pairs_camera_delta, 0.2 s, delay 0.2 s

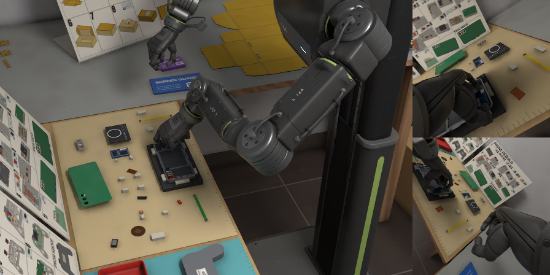R -120 -194 1814, 0 79 61, -78 39 -50, 7, tips 15 25 91, 15 54 91, 6 36 62, -8 34 55, -18 33 50. L -88 14 1715, 3 61 79, 94 -28 19, 19, tips 14 -17 90, 14 -61 92, 5 -36 57, -8 -35 51, -18 -34 46. Base. Camera 1084, 0 -79 -61

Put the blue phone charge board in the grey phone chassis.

R: position x=+0 y=+0 z=+0 grip=-1 middle middle_x=+0 middle_y=+0 middle_z=+0 ring ring_x=+0 ring_y=+0 ring_z=+0 little little_x=+0 little_y=+0 little_z=-1 | L: position x=-1 y=+1 z=+1 rotation rx=+5.7 ry=-2.6 rz=+1.3 grip=-3 thumb thumb_x=+0 thumb_y=-1 thumb_z=+0 index index_x=+0 index_y=+4 index_z=-1 middle middle_x=+0 middle_y=+0 middle_z=+1 ring ring_x=+0 ring_y=+0 ring_z=+0 little little_x=+0 little_y=+0 little_z=+0 | base forward=+0 left=+0 turn_left=+0.0
